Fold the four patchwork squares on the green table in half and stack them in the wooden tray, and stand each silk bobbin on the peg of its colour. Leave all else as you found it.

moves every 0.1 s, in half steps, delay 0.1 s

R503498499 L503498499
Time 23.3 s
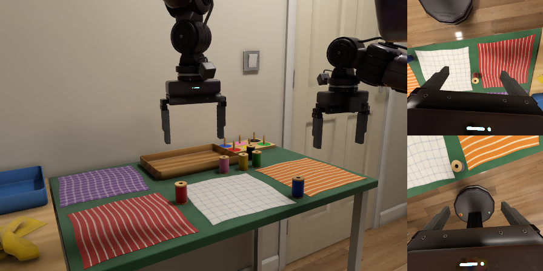C515 R582555434500600500596500529110e647527377 L495546417500600500404500471110e466448355

R500498500
R496498504504498502500
R487494513511494505500
R477490524517490506500
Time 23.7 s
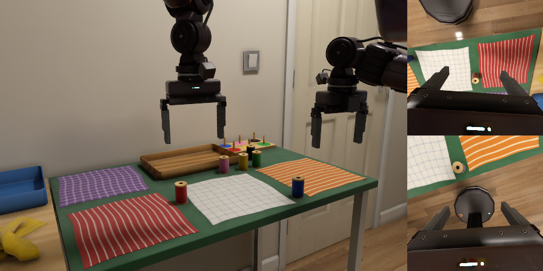C515 R580555436499600503595500531110e647527378 L495545417500600500404500471110e466448356

R464484531522486509500
R452480539528482512500e497498528
R437472540532478516500e497496532
R425466539535472520500e500494540
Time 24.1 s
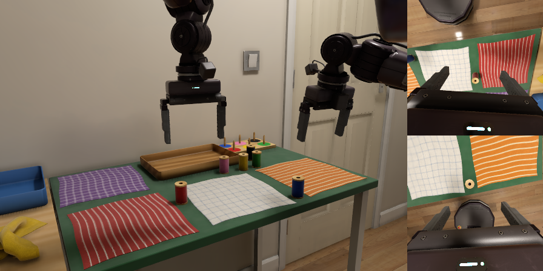C515 R569550444489597522590500543110e647527384 L495545417500600500404500471110e466448356

R413458531538466523500e502492546
R402450518539462526500e500490549
R390444501537454529500e499486555
R384442478533448532500e497482559
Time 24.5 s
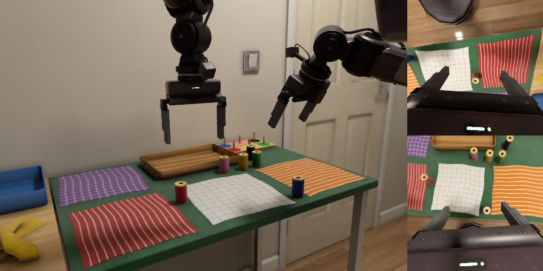C515 R547540448462583541574500568110e648524396 L495545417500600500404500471110e466448356

R385446449527442531500e497478564
R394456421522436529500e497474565
R411470396513432524500e498468566
R435486374505428518500e495462569
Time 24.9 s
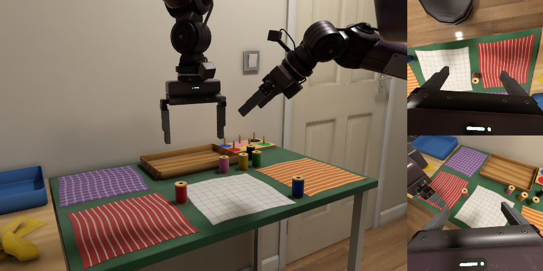C515 R524531433430566527536499593110e648518410 L495545417500600500404500471110e466448355

R456484360497432510500e483452574
R473476361492444503500e467444575
R489476369490456497500e457438573
R509492379492462489500e455432567
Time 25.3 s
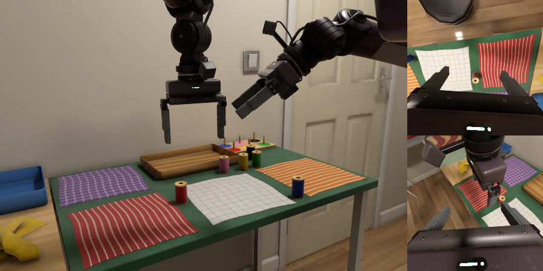C515 R517528404423564493494503600110e642507426 L495546417500600500404500471110e466448355

R533512394495464479500e456426561
R554530415496468471500e458422553
R570542436500476464500e461420547
R582550461504482460500e462418541
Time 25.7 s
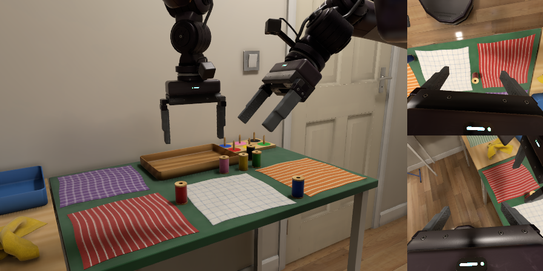C515 R527534386441577476473509596110e633491437 L495545417500600500404500471110e466448356

R592554486506488456500e467418535
R597552508509494455500e472420529
R596546523512500457500e474424521
R594540536516504459500e477430515
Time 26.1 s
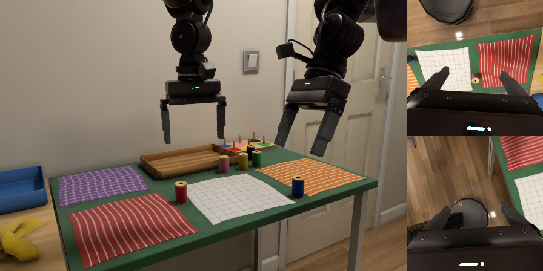C515 R547545387470593480473512595110e627474443 L495545417500600500404500471110e466448356

R590530545517506462500e478438509
R581520547517508466500e483442507
R568512547516512472500e487448504
R551504541514514480500e488456501
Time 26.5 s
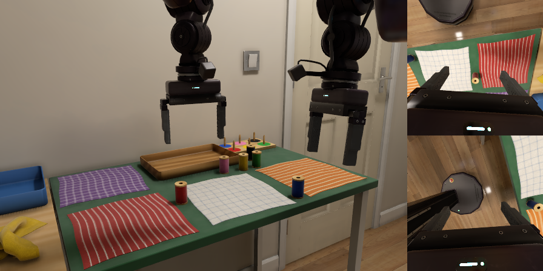C515 R564550397494600493482505598110e624461445 L495545417500600500404500471110e466448356

R533496532511512487500e493466501
R520494523508510493500e494474499
R511494514504508496500e496480500
R505496507e499486502
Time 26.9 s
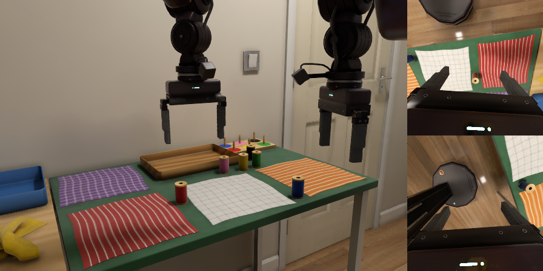C515 R569549403500600500490500600110e623455445 L495545417500600500404500471110e466448356

Le502504505
Re502498501
hold
hold
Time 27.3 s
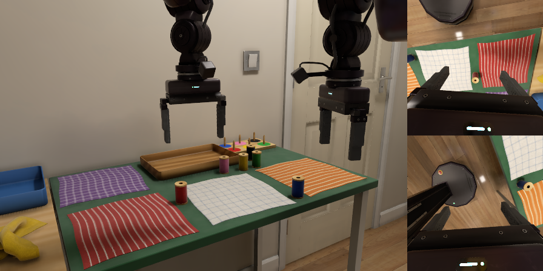C515 R569549403500600500490500600110e623454445 L495546417500600500404500471110e466448355

hold
hold
R504498497
hold
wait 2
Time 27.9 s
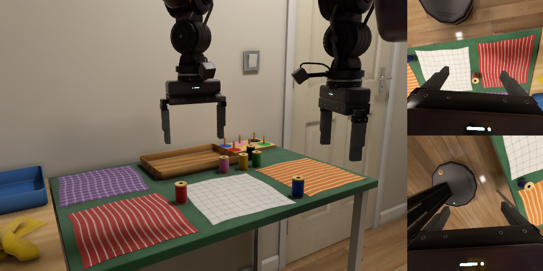C515 R569549403500600500490500600110e623454445 L495545417500600500404500471110e466448355

R503498499 B502501502
B507504506
B514507511
B521510516
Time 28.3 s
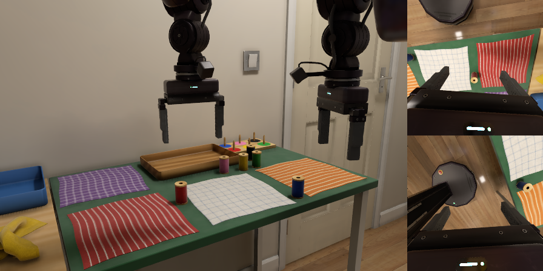C515 R566549405500600500489500599110e618454448 L492545417500600500405500470110e463448356

B528514521
B533517526
B537519530
B541521533
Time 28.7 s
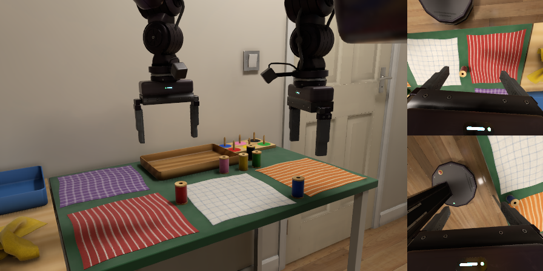C515 R550549414500600500481500598110e599454460 L475546421500600500407500463110e452448357

R504498496 B544523535
B546524537
B548525539
B549526539
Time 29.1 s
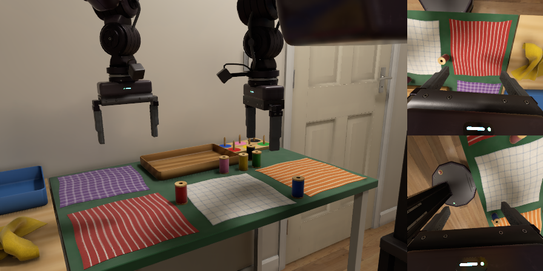C515 R526549424500600500470500595110e570454476 L451545422500600500412500452110e435448356

B549526539
B548525538
B545523536
B542521533
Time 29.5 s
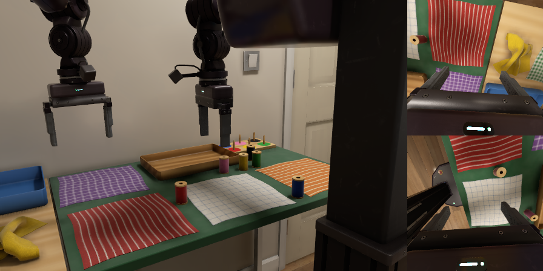C515 R500549432501600500459500591110e537454488 L425546421500600500418500442110e417448353

B538520531
B534518527
B528514523
B523511518
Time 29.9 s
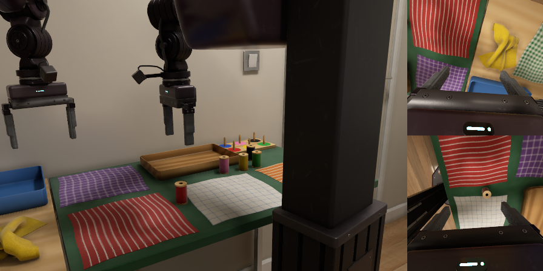C515 R480549435501600500452500587110e513454495 L407546418500600500423500436110e405448350

B517508513
L507496499 B510505508
hold
hold
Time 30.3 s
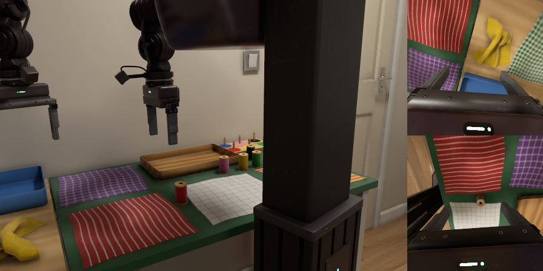C515 R474549436501600500449500586110e505454496 L401546417500600500425500434110e401448348

hold
hold
hold
hold
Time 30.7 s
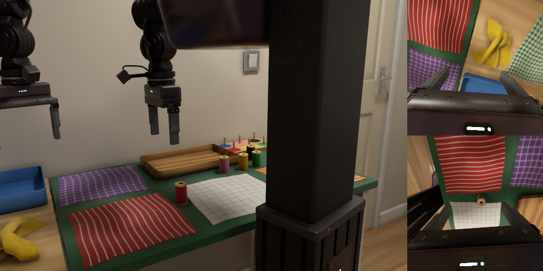C515 R475549436500600500449500586110e506454496 L402545417500600500425500434110e401448348

hold
hold
hold
R504504500 L504502500
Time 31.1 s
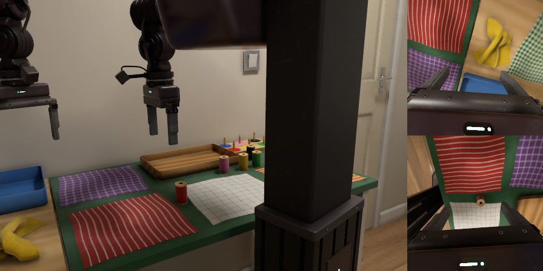C515 R475549436500600500449500586110e505454496 L402545417500600500425500434110e401448348

R502516501e500516500 L502514501e500516504
R500530500e500534500 L502532501e498534504
R502542501e500544500 L503544499e498542504
R503546499e500544500 L503546499e499540506
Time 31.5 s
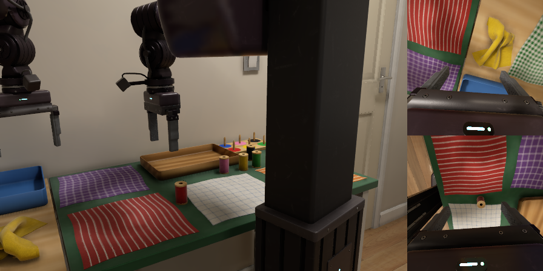C515 R474556436500600500449500586110e505460496 L402552417500600500425500434110e401454349

R503548499e498546499 L503546499e498544504
R503544499e500544500 L503542499e499546502
R503538499e500540500 L503538499e499542502
R503536499e500538500 L503534499e501538503
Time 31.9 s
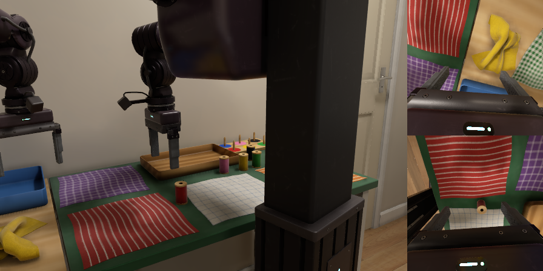C515 R474566436500600500449500586110e505470496 L402562417500600500425500434110e401464349

R503538499e500540500 L503536499e501540503
R503538499e502542501 L502536501e500544504
R503528499e502536501 L504528500e502538501
R504512502 L504512500e500522504
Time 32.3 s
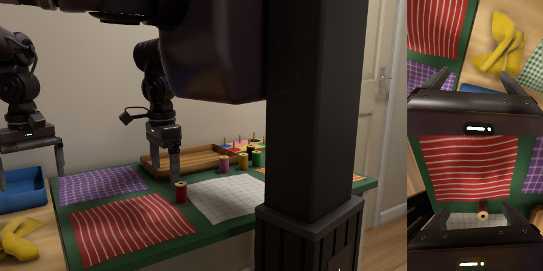C515 R474574436500600500449500586110e505478496 L402570417500600500425500434110e401473349

R504502502
hold
hold
hold
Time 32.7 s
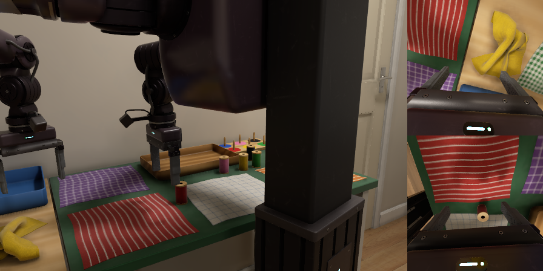C515 R475574436500600500449500586110e506479496 L402570417500600500425500434110e401473349

R503500499500500500460e496490496 L505500498500508500460
R503500499500500500460e496484496 L510500498500518500460
R503500499500500500460e496486496 L513500496500526500460
Re496484496 L518498495500532500500
